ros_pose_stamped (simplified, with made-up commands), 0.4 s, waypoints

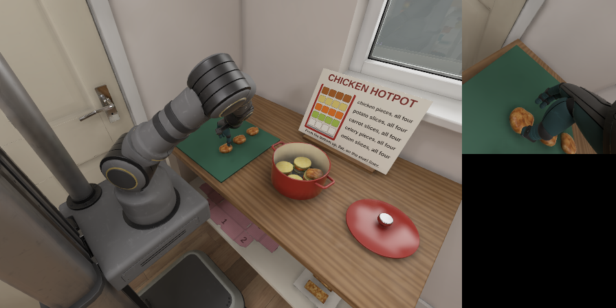R 425 114 61, 0 0 -100, 28 96 0, 48, tips 13 9 105, 18 69 106, 4 70 106. Base. Camera -33 -431 625, 49 56 -67, 72 -69 -4
pose: {position: {x: 0.4252, y: 0.1139, z: 0.0609}, orientation: {x: 0.140, y: 0.990, z: -0.001, w: 0.001}}
gripper: {position: 0.0477}
thumb: {thumb_x: 0.0131, thumb_y: 0.0093, thumb_z: 0.1047}
index: {index_x: 0.0183, index_y: 0.0694, index_z: 0.1057}
middle: {middle_x: 0.0037, middle_y: 0.0698, middle_z: 0.1056}
base: {forward: 0.0000, left: 0.0000, turn_left: 0.000}

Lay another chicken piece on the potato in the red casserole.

pose: {position: {x: 0.4264, y: 0.1121, z: 0.0215}, orientation: {x: 0.101, y: 0.995, z: -0.001, w: 0.001}}
gripper: {position: 0.0530}
thumb: {thumb_x: 0.0131, thumb_y: 0.0063, thumb_z: 0.1047}
index: {index_x: 0.0173, index_y: 0.0724, index_z: 0.1057}
middle: {middle_x: 0.0037, middle_y: 0.0728, middle_z: 0.1056}
